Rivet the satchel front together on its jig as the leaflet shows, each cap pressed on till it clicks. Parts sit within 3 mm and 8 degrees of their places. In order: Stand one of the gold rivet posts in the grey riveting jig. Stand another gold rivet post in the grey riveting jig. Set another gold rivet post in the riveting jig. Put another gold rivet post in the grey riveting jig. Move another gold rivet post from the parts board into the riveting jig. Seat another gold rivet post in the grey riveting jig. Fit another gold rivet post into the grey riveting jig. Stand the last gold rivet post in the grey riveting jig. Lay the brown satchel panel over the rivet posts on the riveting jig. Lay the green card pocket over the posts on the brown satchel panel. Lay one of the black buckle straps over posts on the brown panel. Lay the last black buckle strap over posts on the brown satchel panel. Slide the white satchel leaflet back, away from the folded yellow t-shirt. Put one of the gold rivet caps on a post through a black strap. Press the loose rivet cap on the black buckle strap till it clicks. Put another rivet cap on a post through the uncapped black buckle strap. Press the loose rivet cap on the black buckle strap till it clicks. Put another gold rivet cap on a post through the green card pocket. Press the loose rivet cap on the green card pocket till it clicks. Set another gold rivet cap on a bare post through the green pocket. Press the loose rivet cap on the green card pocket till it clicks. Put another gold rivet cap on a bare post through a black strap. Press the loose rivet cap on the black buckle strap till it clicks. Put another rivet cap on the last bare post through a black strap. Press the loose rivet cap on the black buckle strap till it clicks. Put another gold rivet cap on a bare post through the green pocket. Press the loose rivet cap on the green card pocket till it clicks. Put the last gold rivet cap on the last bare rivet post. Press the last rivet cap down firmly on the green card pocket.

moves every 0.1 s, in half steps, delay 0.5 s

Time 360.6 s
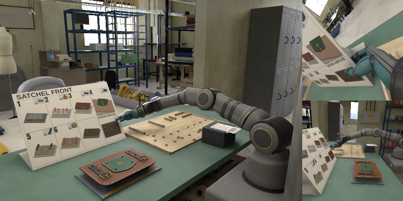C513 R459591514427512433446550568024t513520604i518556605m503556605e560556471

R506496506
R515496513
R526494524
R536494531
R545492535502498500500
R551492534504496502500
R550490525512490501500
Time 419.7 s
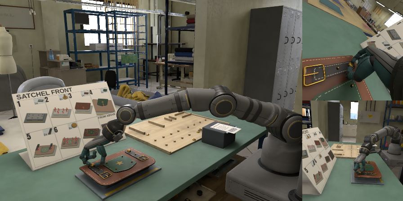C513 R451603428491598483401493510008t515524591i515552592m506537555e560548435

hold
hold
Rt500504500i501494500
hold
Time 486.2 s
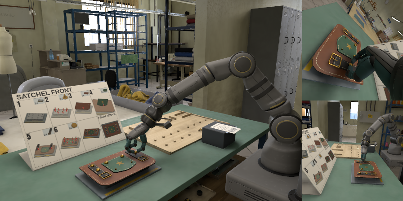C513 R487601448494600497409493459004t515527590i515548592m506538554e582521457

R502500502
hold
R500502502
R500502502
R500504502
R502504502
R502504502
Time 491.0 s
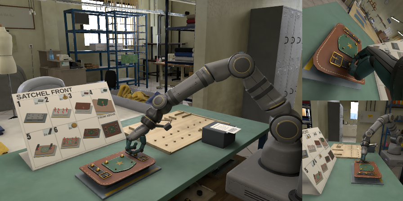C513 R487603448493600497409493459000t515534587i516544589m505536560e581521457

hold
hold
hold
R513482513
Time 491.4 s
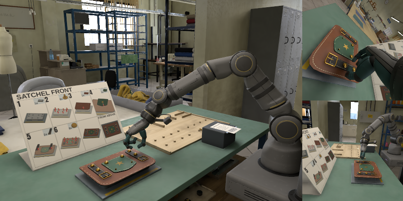C513 R486596450494600497409493459011t514523591i514556592m505536562e583519456

R530466528
R556462550498498500500
R577474567496496498500
R590488580494494496500
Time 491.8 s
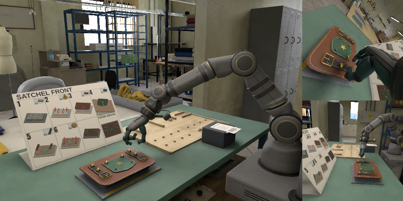C513 R486594451494600497409493459011t514522591i514556592m505536562e584519456

R594494585494494496500
R596498585494492496500
R596500587494492494500
R596500587494492494500
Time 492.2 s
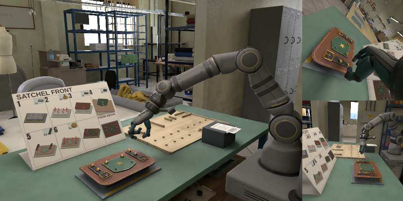C513 R492590457493600497409493459011t514522591i514556592m505536562e588517457

R596500587494492494500
R596500585494492496500
R596500587494492496500
R596500587494494496500
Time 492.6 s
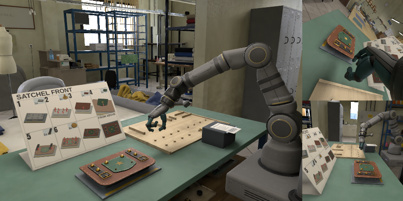C513 R509589471495600493411492456011t514522591i514556592m505536562e598513459

R596500587494494494500
R596502585494492494500
R594500585494492494500
R594500585494492496500e505516538
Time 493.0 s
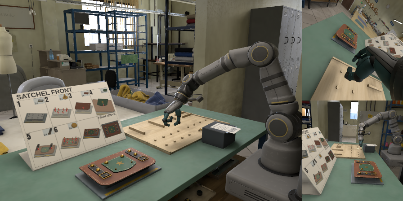C513 R528589488498599489413493451011t514522591i514556592m505536562e604511463

R594504585496494496500
R588518578496494496500
R577534571496494496500
R558558552
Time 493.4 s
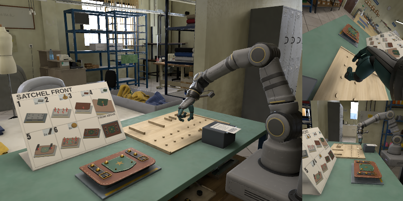C513 R543589501500599486415493448011t514522591i514556592m505536562e607512466

R541572537
R524568520
R513550513
R506526506
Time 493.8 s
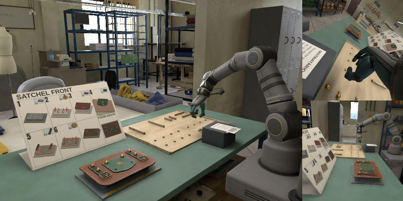C513 R561591517503598482417492445011t514522591i514556592m505536562e608517476

R502510502
hold
hold
hold
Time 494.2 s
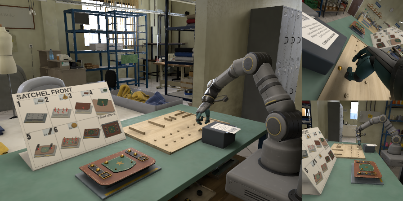C513 R567603522503598481417492444011t514522591i514556592m505536562e608522483

hold
hold
hold
hold
R500500500
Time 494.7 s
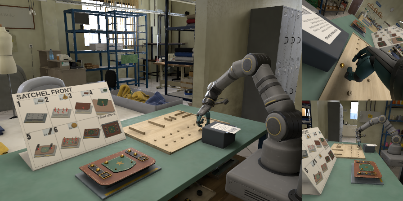C513 R567604523504598482417493444011t514522591i514556592m505536562e608523484

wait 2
R503510492
R505522484
R506532477
R507534479
R505528488
R504518496
R502510500
R500504500
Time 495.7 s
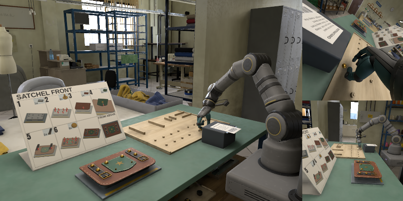C513 R568607521504598482417493444011t514522591i514556592m505536562e608523483

hold
hold
Rt500505500i500495500
hold
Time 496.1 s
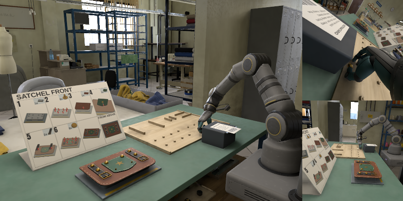C513 R569611519503598482417493444011t514522591i514556592m505536562e608523484

Ri501495500
Rt500502500i501495500
Ri501495500
Rt500497499i500499499
Rt500500498i500498498m500500499
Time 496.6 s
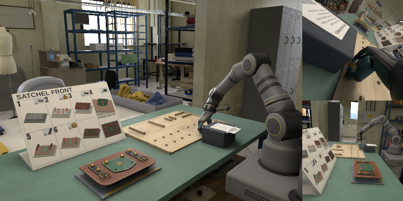C513 R569611518504598482417493444008t514524591i515554592m505536562e608523484

Rt500502498i500498498m500500497
Ri500497499
Rt501503500m500500497
Rm500500497
Rt500501500
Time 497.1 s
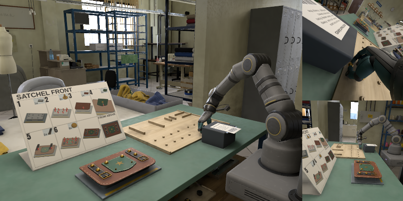C513 R569611518504598482417493444004t514526591i515550592m505536562e608523484

Rm500501499
hold
R500492500
R500476500
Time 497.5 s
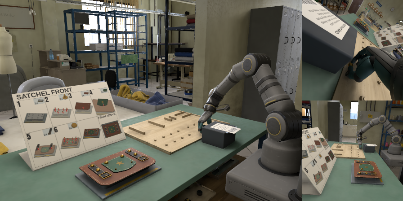C513 R569611518504598482417493444004t515526590i515549591m506536558e608523484

R496448496
R489418489t500503499
R476402476
R461400463500502500500
